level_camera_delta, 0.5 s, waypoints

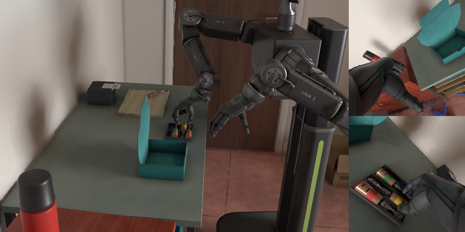R 55 751 1578, 0 100 0, -99 0 10, 26, tips 13 20 105, 19 58 106, 5 59 105, -9 35 47, -18 35 43. L 167 533 1068, 0 100 0, 100 0 8, 81, tips 13 10 103, 18 -89 104, 3 -90 105, -11 -90 102, -24 -88 86. Base. Camera 787, 1 42 91, 100 -2 0

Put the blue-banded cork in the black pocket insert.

R436455672512528498500t500500500i501500500m500499500r500499507l500498507 L500500500 B500500500
